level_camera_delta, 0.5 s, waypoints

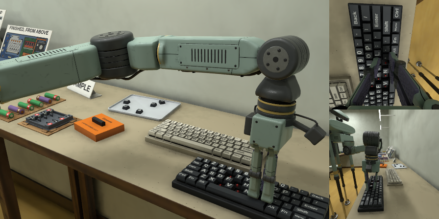R 182 387 537, -5 100 -8, -56 -9 -82, 21. Base. Camera 436, 0 39 92, 100 1 0

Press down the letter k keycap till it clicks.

R497475508500499497500 B500500500
